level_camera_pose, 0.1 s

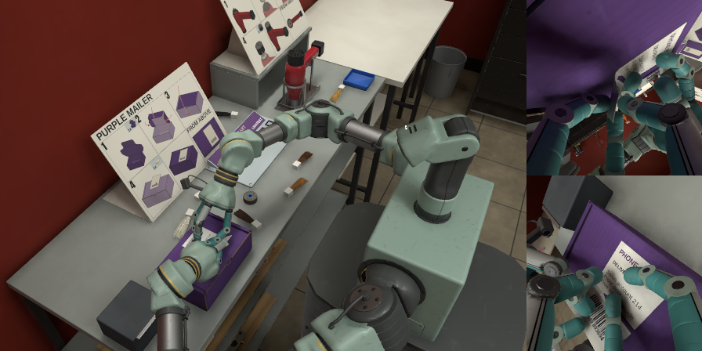R -154 950 746, -37 70 -60, 31 71 63, 27, tips 0 -22 147, 18 10 146, -19 9 146. L -113 943 707, 31 55 78, -88 -15 45, 9, tips 0 13 146, 12 -6 147, -10 -5 146. Base. Camera 1849, 0 70 71, 100 0 0
R461738437463570440531571563027t500500500i500500500m500500500 L472736427531555578412485545009t500500500i500500500m500500500 B500500500

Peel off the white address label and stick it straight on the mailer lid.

R462740437463571440532571563038i507509503m497509503 L472734428531555578412485545024t500506501i507495500m493495501
